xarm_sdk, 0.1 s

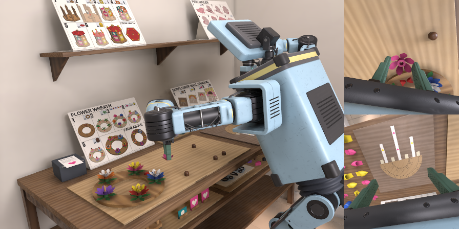R 424 -370 285, 0 0 -100, 0 100 0, 110. L 427 323 88, 0 -1 -100, -83 56 -1, 47. Base. Camera -467 1177 600, 68 -69 -26, -72 -69 -6
right.set_servo_cartesian([424.1, -369.9, 285.1, 180.0, 0.1, 180.0])
right.set_gripper_position(850)
left.set_servo_cartesian([427.1, 322.9, 87.5, -179.6, -0.2, -124.3])
left.set_gripper_position(362)
base.move(0.0, 0.0, 0.0)

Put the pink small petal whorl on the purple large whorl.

left.set_servo_cartesian([429.6, 378.2, 96.5, -180.1, -0.3, -121.8])
left.set_gripper_position(269)
base.move(-0.1, 0.2, 0.0)
